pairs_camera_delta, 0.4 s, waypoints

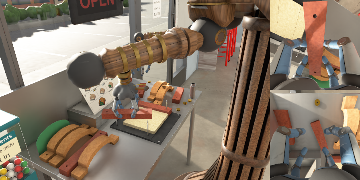R 42 -153 1772, 4 90 43, 25 41 -88, 93, tips 0 -57 179, 56 -1 178, -1 56 178, -57 0 179. L -44 117 1157, 5 87 49, 66 34 -67, 74, tips 0 49 178, 45 -2 177, 2 -45 177, -46 2 178. Base. Camera 787, -4 -90 -43

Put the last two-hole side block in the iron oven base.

R: position x=+0 y=+0 z=+0 rotation rx=-0.4 ry=-0.1 rz=+0.4 grip=-1 thumb thumb_x=+0 thumb_y=+0 thumb_z=+0 index index_x=+0 index_y=+0 index_z=+0 middle middle_x=+0 middle_y=+1 middle_z=+0 ring ring_x=+0 ring_y=+0 ring_z=+0 | L: position x=+10 y=-15 z=+31 rotation rx=+1.8 ry=+15.5 rz=+7.2 grip=-15 thumb thumb_x=+0 thumb_y=-14 thumb_z=-5 index index_x=-21 index_y=+12 index_z=-9 middle middle_x=-9 middle_y=+20 middle_z=-8 ring ring_x=+21 ring_y=-13 ring_z=-9 | base forward=-1 left=-1 turn_left=+0.1
